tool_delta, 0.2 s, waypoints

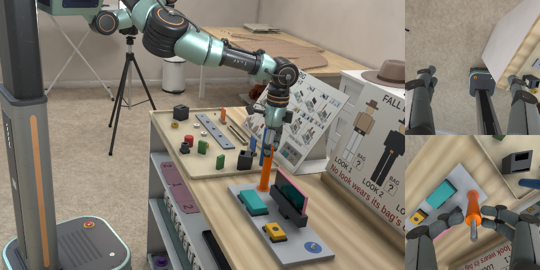R 229 511 1046, 0 100 0, 33 0 94, 26, tips 0 -22 129, 12 21 131, -12 21 131. L -132 426 1865, 0 100 0, 60 0 -80, 126, tips 0 75 145, 12 -74 147, -12 -74 147. Base. Camera 643, 3 41 91, 100 -8 0

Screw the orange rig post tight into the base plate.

R500500500500500443501t500501500i500500500m500500500 L499500501500499500500 B500500500
